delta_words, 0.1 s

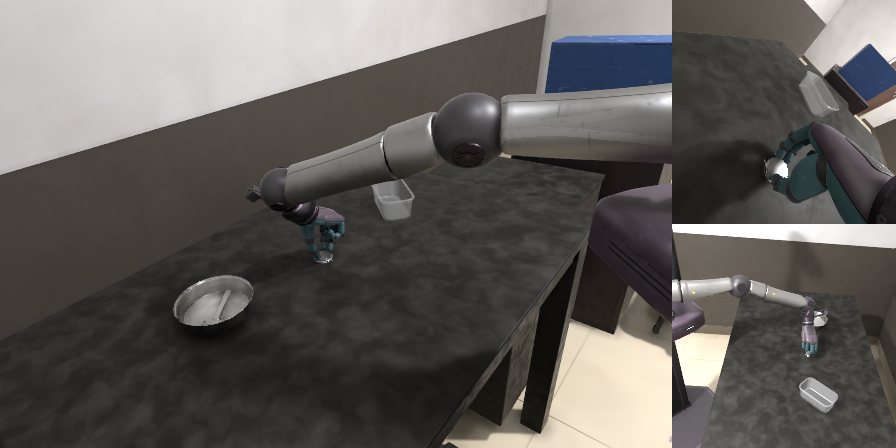R -80 512 815, 1 100 2, 52 -2 86, 22, tips 15 29 124, 24 66 126, 7 66 125, -10 41 66, -21 39 60. Camera 537, -5 48 88, 100 9 0

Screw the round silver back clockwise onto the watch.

R right 2 down 9 near 3 tipnear 1 cw 3 open 1t500500501i500499499m500502502r500500500l500500500
